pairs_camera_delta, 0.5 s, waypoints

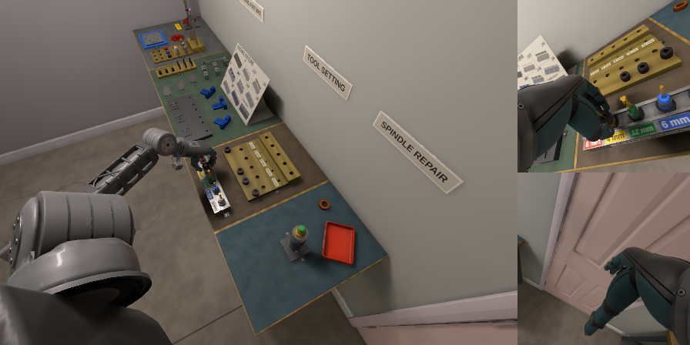R 345 453 53, 0 56 83, 89 -37 25, 96, tips 15 -12 123, 21 106 124, 4 106 125, -13 107 122. L -199 -25 880, 0 56 83, -77 53 -36, 29, tips 15 -25 124, 24 -68 125, 6 -69 125, -10 -40 64. Base. Head 63 56. Camera 782, 0 -56 -83

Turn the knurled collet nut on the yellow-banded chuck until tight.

R: position x=+0 y=+0 z=+0 | L: position x=+1 y=+0 z=+0 rotation rx=+0.0 ry=-26.7 rz=-40.4 grip=-10 thumb thumb_x=+0 thumb_y=-3 thumb_z=-1 index index_x=+0 index_y=+4 index_z=+0 middle middle_x=+0 middle_y=+8 middle_z=+0 ring ring_x=+0 ring_y=-1 ring_z=+1 | base forward=+0 left=+0 turn_left=-0.1
